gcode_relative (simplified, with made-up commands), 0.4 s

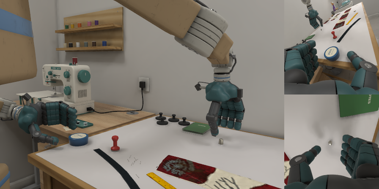R 389 -755 836, 6 -8 -100, 62 -78 10, 72, tips 0 -52 181, 43 46 184, 14 46 184, -14 46 184, -43 46 184. L 445 -132 820, -26 -93 -26, -85 35 -39, 105, tips 0 69 180, 43 -63 183, 14 -63 183, -14 -63 183, -43 -63 183. Camera -464 -364 1098, 98 -9 -16, -9 -100 1

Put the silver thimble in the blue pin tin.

T1 G91 G1 X2.3 Y4.4 Z-32.3 A4.2 B2.7 C-0.3 S37.8
T1 M100 (thumb) 0.0 12.4 0.1
T1 M100 (index) 0.0 -12.6 0.1
T1 M100 (middle) 0.0 -12.6 0.1
T1 M100 (ring) 0.0 -12.6 0.1
T1 M100 (little) 0.0 -12.6 0.1
T2 G91 G1 X-10.6 Y-44.0 Z-12.4 A-1.7 B0.5 C-1.0 S89.1
T2 M100 (thumb) 0.0 -3.4 0.0
T2 M100 (index) 0.0 2.3 0.0
T2 M100 (middle) 0.0 2.3 0.0
T2 M100 (ring) 0.0 2.3 0.0
T2 M100 (little) 0.0 2.3 0.0
